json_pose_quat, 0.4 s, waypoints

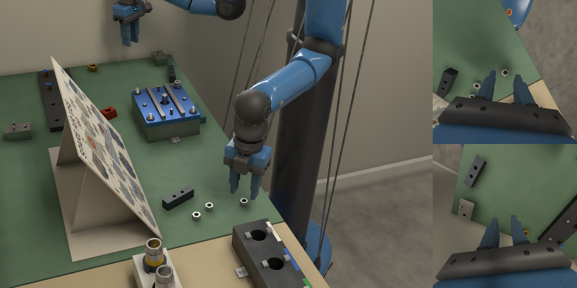R 293 -399 983, 0 1 -100, 87 49 0, 27. L 291 319 910, 0 0 -100, -61 79 0, 39. Base. Camera 829 1117 1711, -41 -71 -58, -88 47 4
{"right": {"position": [0.293, -0.399, 0.983], "rotation": [0.002, -0.505, -0.863, -0.003], "gripper": 0.027}, "left": {"position": [0.291, 0.319, 0.910], "rotation": [0.000, 0.320, -0.947, -0.001], "gripper": 0.039}, "base": [0.000, 0.000, 0.000]}

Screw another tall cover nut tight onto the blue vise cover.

{"right": {"position": [0.293, -0.399, 0.951], "rotation": [0.000, -0.503, -0.864, 0.000]}, "left": {"position": [0.291, 0.319, 0.904], "rotation": [0.000, 0.321, -0.947, 0.001]}}
